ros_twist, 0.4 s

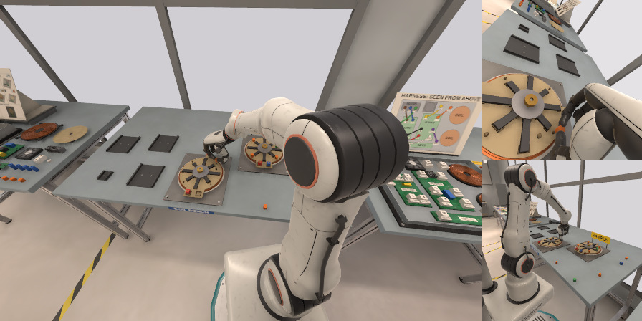R 580 186 46, 0 -1 -100, 71 71 0, 1, tips 25 49 154, 28 80 156, 9 64 89, -15 61 79, -31 59 72. Base. Head -8 47. Camera 20 146 630, 68 -10 -73, -14 -99 0

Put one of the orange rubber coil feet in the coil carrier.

twist: {linear: {x: -0.007, y: 0.010, z: -0.014}, angular: {x: 0.00, y: 0.00, z: 0.00}}
gripper: {position: 0.000}
thumb: {thumb_x: 0.006, thumb_y: 0.001, thumb_z: 0.000}
index: {index_x: 0.000, index_y: 0.000, index_z: 0.000}
middle: {middle_x: 0.000, middle_y: 0.000, middle_z: 0.000}
ring: {ring_x: 0.000, ring_y: 0.000, ring_z: 0.000}
little: {little_x: 0.000, little_y: 0.000, little_z: 0.000}
cmd_vel: {linear: {x: 0.000, y: 0.000}, angular: {z: 0.000}}
head: {pan: 0.00, tilt: 0.00}
